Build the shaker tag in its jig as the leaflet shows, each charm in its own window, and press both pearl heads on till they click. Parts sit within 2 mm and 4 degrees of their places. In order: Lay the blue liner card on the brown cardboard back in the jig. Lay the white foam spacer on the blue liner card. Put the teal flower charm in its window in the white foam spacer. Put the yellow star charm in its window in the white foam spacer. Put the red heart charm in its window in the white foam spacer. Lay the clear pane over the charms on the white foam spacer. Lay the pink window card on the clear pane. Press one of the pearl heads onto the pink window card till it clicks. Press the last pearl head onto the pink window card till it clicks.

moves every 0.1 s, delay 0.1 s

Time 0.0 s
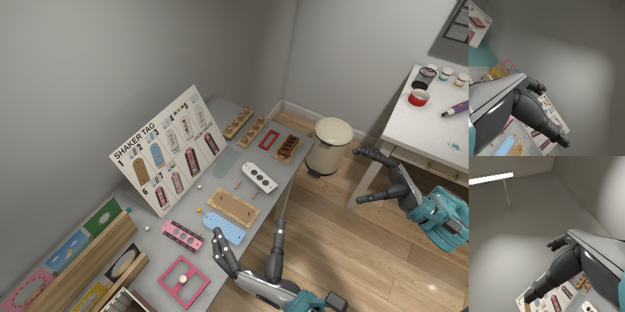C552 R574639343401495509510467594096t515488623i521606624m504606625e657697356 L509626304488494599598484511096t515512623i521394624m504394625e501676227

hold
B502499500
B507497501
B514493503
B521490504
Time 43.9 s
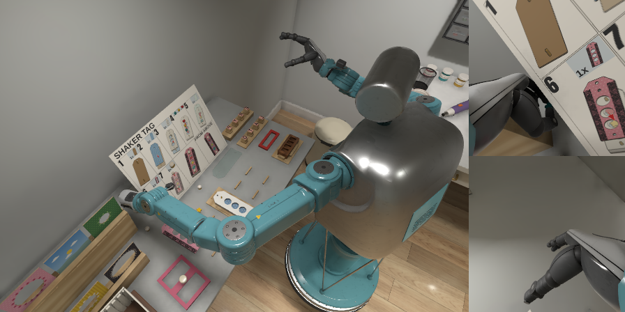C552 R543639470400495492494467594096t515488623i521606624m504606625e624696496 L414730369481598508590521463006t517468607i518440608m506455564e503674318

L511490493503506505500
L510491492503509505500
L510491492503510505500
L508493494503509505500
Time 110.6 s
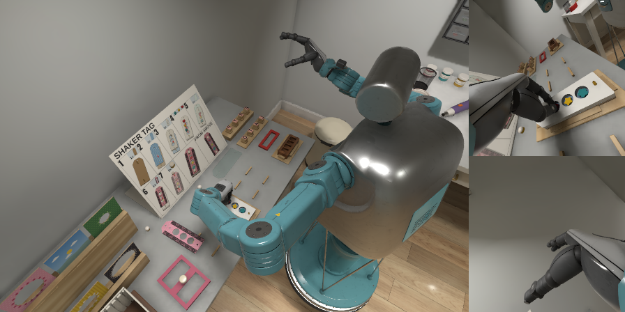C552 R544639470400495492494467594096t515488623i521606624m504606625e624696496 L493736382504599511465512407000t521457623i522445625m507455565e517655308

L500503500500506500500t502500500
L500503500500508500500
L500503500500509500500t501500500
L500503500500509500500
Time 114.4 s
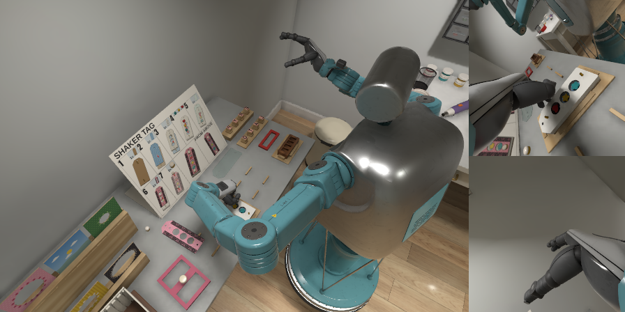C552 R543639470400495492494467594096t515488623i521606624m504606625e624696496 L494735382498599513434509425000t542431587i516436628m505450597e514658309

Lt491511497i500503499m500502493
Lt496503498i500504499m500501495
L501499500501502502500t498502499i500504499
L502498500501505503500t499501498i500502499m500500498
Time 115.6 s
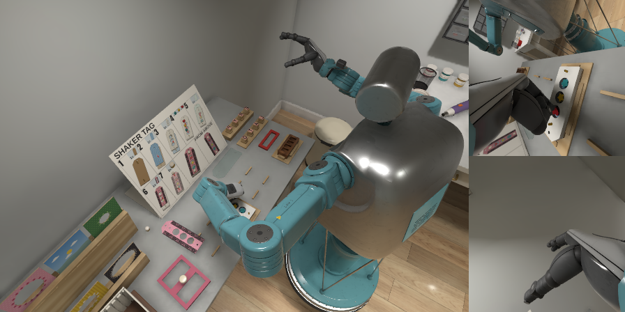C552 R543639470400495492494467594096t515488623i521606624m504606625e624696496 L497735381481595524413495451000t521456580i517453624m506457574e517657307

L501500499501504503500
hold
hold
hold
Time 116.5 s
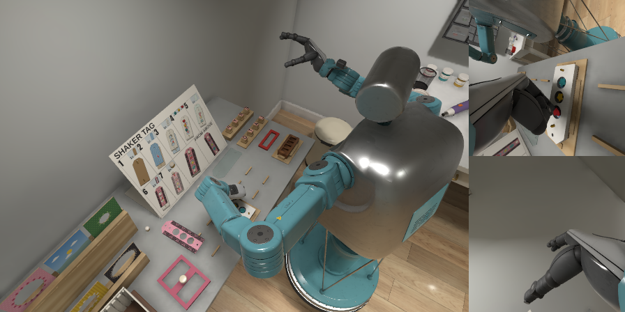C552 R543639470400495492494467594096t515488623i521606624m504606625e624696496 L497735382478594528410492458000t521456580i517453624m506457574e517658307

L500503500
L500503500
L500503500
hold
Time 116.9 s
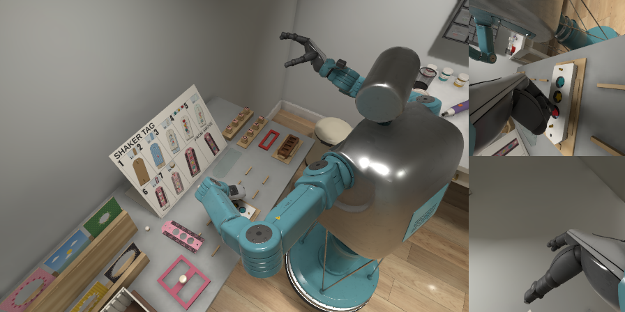C552 R543639470400495492494467594096t515488623i521606624m504606625e624696496 L497736382478594528410492458000t521456580i517453624m506457574e517658307

hold
L500500499500499500500
L499500499i499497501
hold
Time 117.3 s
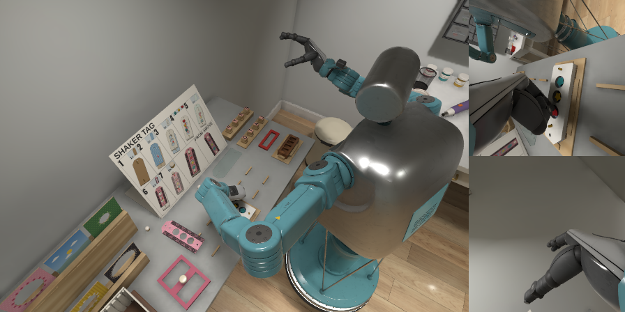C552 R543639470400495492494467594096t515488623i521606624m504606625e624696496 L497737382478594528410492457000t521456580i518454624m506457574e517658307

L499500500i499497501
L499500499
hold
L499501499
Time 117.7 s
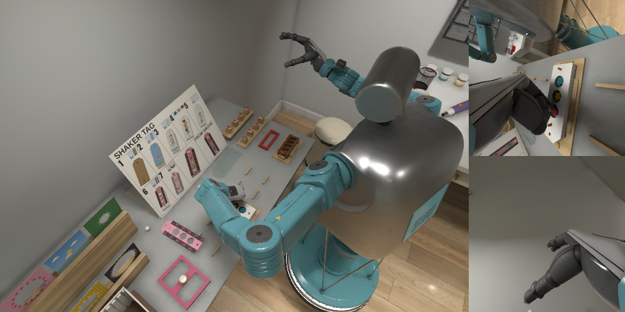C552 R543639470400495492494467594096t515488623i521606624m504606625e624696496 L497737382478594528410492457000t521456580i517452625m506457574e517658307

hold
hold
L500500500499500501500
L500499500
L499499500
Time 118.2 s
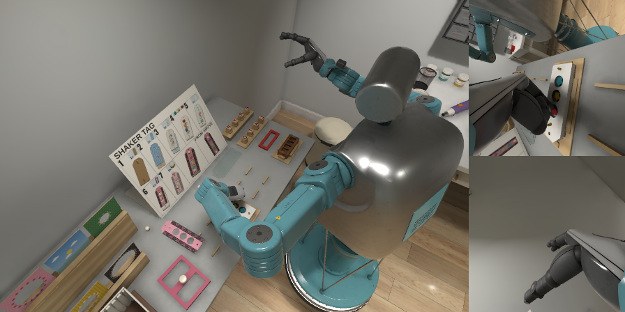C552 R543639470400495492494467594096t515488623i521606624m504606625e624696496 L497737381477594527410491457000t521456580i517451625m506457574e517658307

L499500499
Li500501500
hold
Li500502499
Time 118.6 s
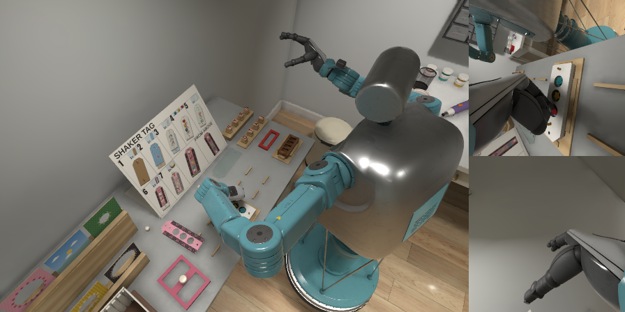C552 R543639470400495492494467594096t515488623i521606624m504606625e624696496 L497736381477594527410491457000t521456580i517451625m506457574e517658307

L499500500i500501500
hold
hold
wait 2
L500500500500501500500
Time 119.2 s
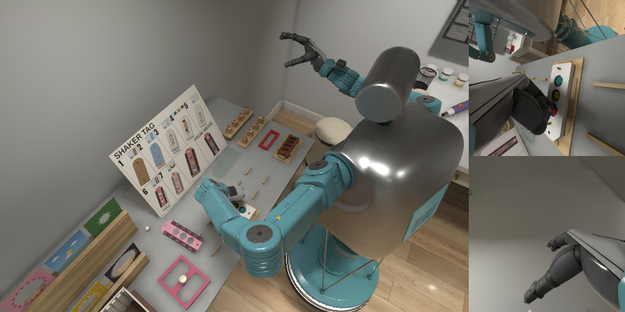C552 R543639470400495492494467594096t515488623i521606624m504606625e624696496 L496736381477594527410491457000t521456580i517452625m506457574e517658307

L500500500500505500500
L500499499500509500500
L499500499500511500500
L499500499500512500500
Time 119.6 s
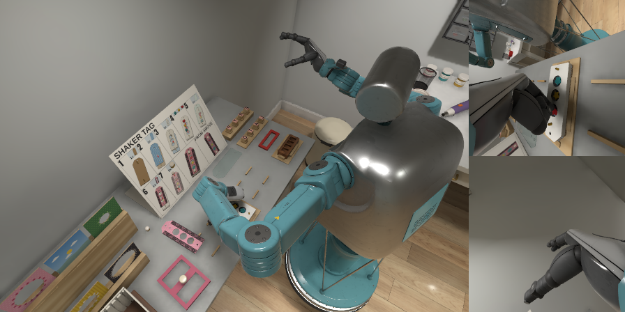C552 R543639470400495492494467594096t515488623i521606624m504606625e624696496 L496736381480594529407491465000t521456580i517452624m506457574e516659307

L499500499500512500500
L500500499500511500500
L500500500500507500500
hold
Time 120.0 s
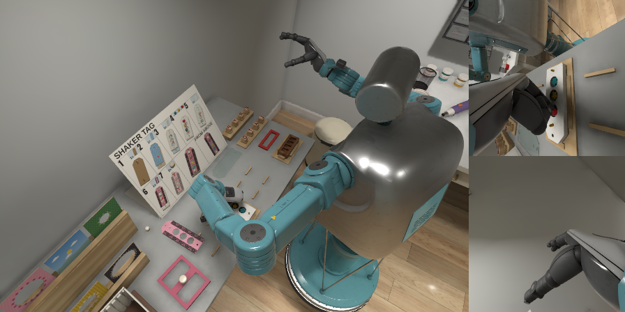C552 R543639470400495492494467594096t515488623i521606624m504606625e624696496 L496736381485594532402491481000t521456580i517452624m506457574e513661309

L500500500
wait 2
L500501499
hold
L500500498
L500500498
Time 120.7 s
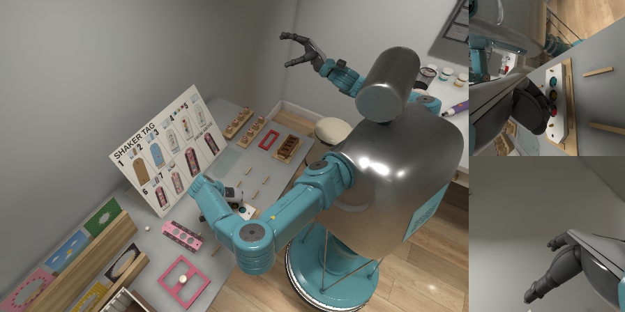C552 R543639470400495492494467594096t515488623i521606624m504606625e624696496 L496736380485594532402491482000t521456580i517452624m506457574e513661309

hold
hold
hold
L500500499
L500500498
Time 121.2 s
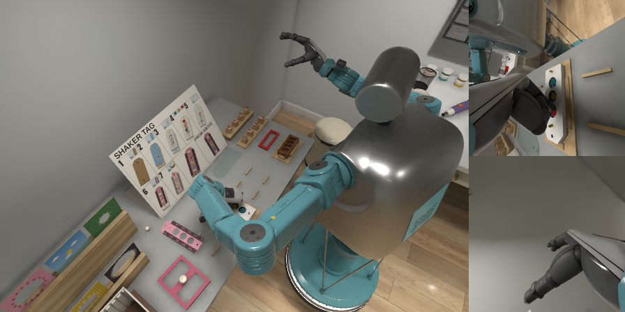C552 R543639470400495492494467594096t515488623i521606624m504606625e624696496 L496736380485594532402491482000t521456580i517452624m506457574e513661309

L500500498
hold
L500500499
hold
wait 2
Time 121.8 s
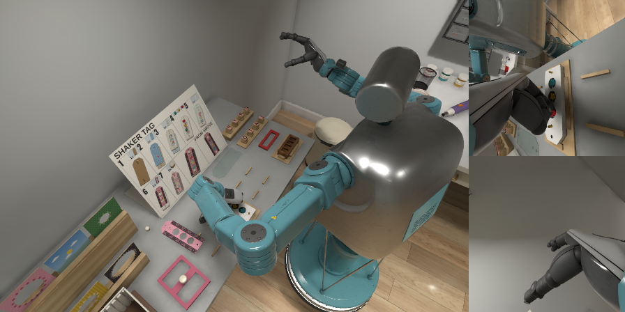C552 R543639470400495492494467594096t515488623i521606624m504606625e624696496 L496736379485594532402491482000t521456580i517452624m506457574e514661309

L500497500500498499500
L500494501500494498500
L499494501501490496500
L499497501501486494500
L498499501502483493500
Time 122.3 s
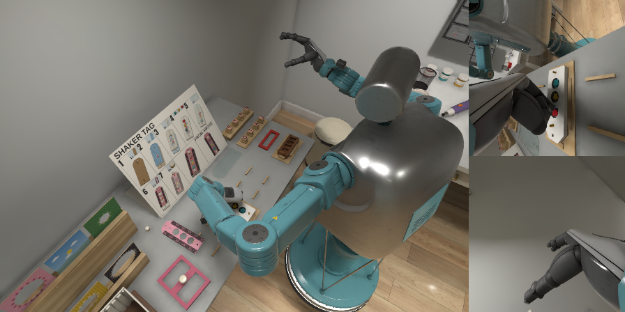C552 R543639470400495492494467594096t515488623i521606624m504606625e624696496 L496735379485594531404494474000t521456580i517452624m506457574e515660308

L498499501502482494500
L499498500501482494500
L500499500501483493500
L499500500502483493500
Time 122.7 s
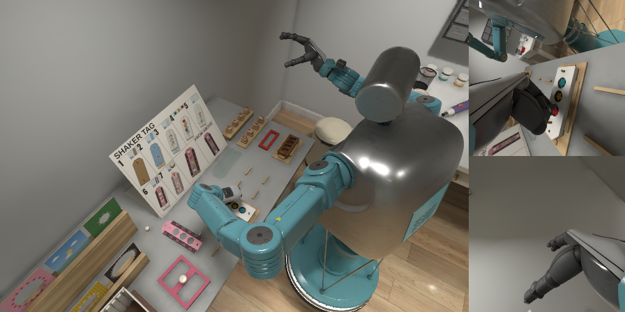C552 R543639470400495492494467594096t515488623i521606624m504606625e624696496 L496734380487595529413503450000t521456580i517452624m506457574e518658306

L498500501502482493500
L499499501502482493500
L499499500502483493500e510502492
L499500500501483494500e512509489
